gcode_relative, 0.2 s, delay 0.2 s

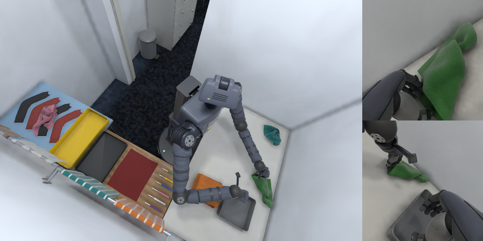R 564 -147 928, 0 0 -100, 88 47 0, 45, tips 15 17 124, 21 77 126, 4 77 125, -13 78 121, -27 80 109. L 667 121 798, 3 2 -100, -90 -43 -3, 32, tips 15 -23 125, 21 -71 125, 4 -70 126, -13 -71 122, -28 -74 109. Base. Camera 149 -477 2085, -18 35 -92, 73 68 12

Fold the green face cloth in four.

T1 G91 G1 X0.0 Y0.0 Z0.0 A0.0 B0.0 C0.0 S45.0
T2 G91 G1 X0.0 Y0.0 Z0.0 A0.0 B0.0 C0.0 S33.2
T2 M100 (thumb) 0.2 0.9 -1.1
